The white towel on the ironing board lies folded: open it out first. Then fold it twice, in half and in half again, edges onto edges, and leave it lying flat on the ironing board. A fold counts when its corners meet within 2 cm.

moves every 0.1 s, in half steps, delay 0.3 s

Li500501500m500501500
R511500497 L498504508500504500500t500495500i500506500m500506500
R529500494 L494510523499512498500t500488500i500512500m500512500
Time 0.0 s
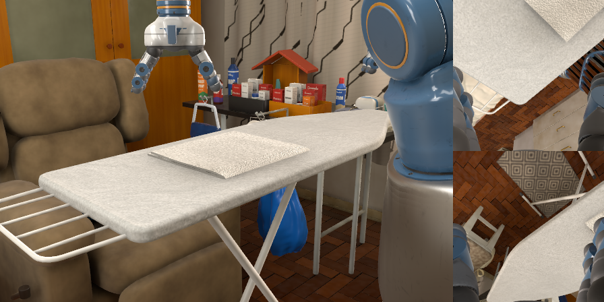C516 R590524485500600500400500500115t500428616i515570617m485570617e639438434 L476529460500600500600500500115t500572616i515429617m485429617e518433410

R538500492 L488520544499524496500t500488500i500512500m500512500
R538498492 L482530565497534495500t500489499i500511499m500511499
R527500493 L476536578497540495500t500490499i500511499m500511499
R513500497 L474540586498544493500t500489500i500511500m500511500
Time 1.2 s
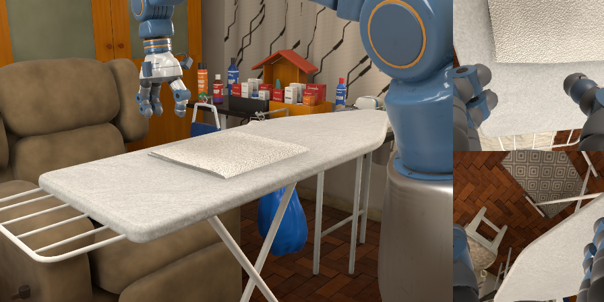C516 R599524484500600500400500500115t500428616i515570617m485570617e644435431 L464549498509599492574488434063t500543616i515458617m485458617e506474442

L497530503497498497500i500499500m500499500
hold
L500500500
hold
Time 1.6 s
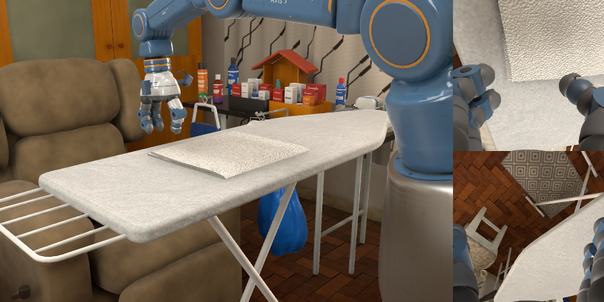C516 R599524484500600500400500500115t500428616i515570617m485570617e644435431 L463559503508599492571489430059t500541616i515459618m485459618e505490446

hold
L500512500501500498500
L501526502503500497500
L501530502
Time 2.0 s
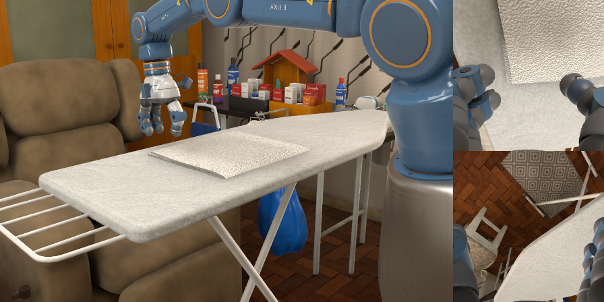C516 R599524484500600500400500500115t500428616i515570617m485570617e644435432 L463560503509599492571488431059t500542616i515460617m485460617e505493447

L499530502505500497500
L499532502505500497500
L499530502503500497500
L499528502503500497500
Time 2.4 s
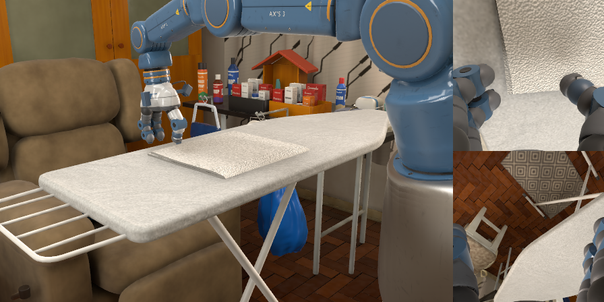C516 R599524484500600500400500500115t500428616i515570617m485570617e644435432 L463565503510599493571488430059t500542616i515460617m485460617e504497447

L499526502505500497500
L502522499
Lm500497502
Li500499501
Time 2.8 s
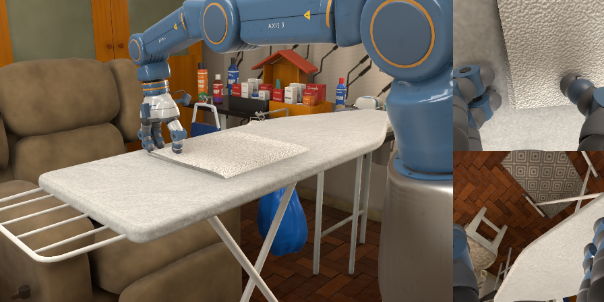C516 R599524484500600500400500500115t500428616i515570617m485570617e644435432 L462571504512599497570489430059t500542616i515460617m485461616e503503446

Lm501496503
R498500501 Lt500497500i500502501m501500503
L505512495t500495500i500504500m501503502
L508506492500500494500i500505500m501504501
L509506490t500495500i500505500
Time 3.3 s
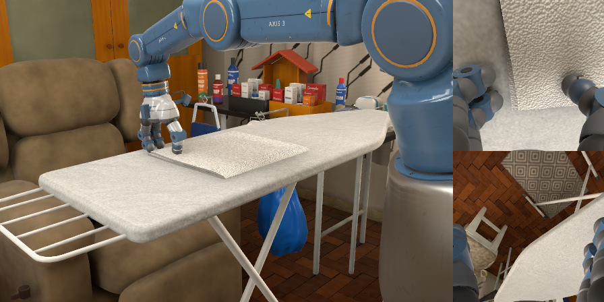C516 R599524483500600500400500500115t500428616i515570617m485570617e644435432 L462571504511599498570491430059t500543616i515461617m484463616e503502446

L509506490t500495500i500505500
L508506492t500495500i500505500m500504501
L508506492t500495500i500505500m500504501
L508506492t500495500i500505500
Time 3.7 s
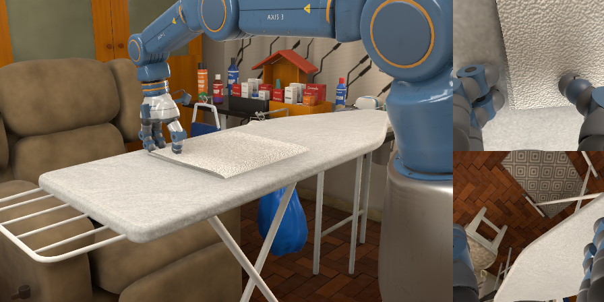C516 R599524484500600500400500500115t500428616i515570617m485570617e644435432 L463571504513599499570490429053t500540616i515465617m485464617e503498446

Lt500495500i500505500m500504500
L506506493t500495500i500505500m500505500
L508506494t500495500i500505500
L508506494t500495500i500505500m500504500
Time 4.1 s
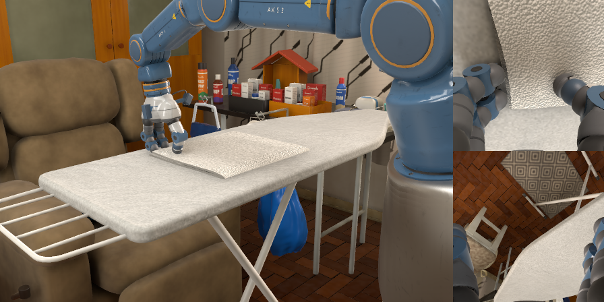C516 R599524484500600500400500500115t500428616i515570617m485570617e644435432 L464570502513599499570490429043t500534616i515469617m485467617e503494445

L506506493t500495500i500506500m500504500
L506506493t500495500i500506499m500504500
L508506494t500495500i500507499m500504500
L508506494t500495500i500503499m500504500
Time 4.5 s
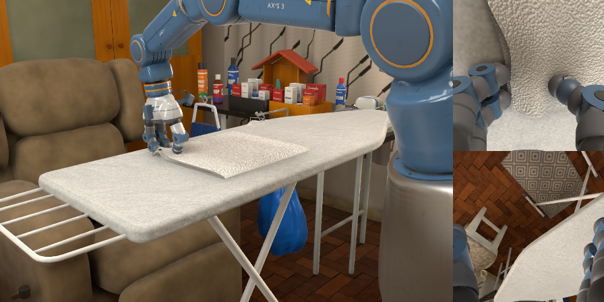C516 R599524484500600500400500500115t500428616i515570617m485570617e644435432 L465571501513599498570489429035t500530616i515473618m485471617e503492445

L506506493t500501500m500505500
L506506493m500505500
L506508493m500506499
L508506494m500506500
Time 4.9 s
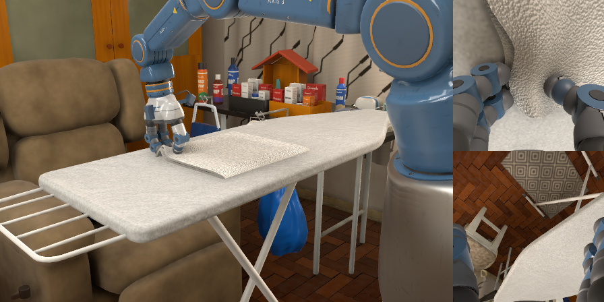C516 R599524484500600500400500500115t500428616i515570617m485570617e644435432 L466570501514599498570489430029t500525616i515474619m485474617e503489445

L508506492m500506500
L504504493m500506500
L504500495m500506499
Lm500507499
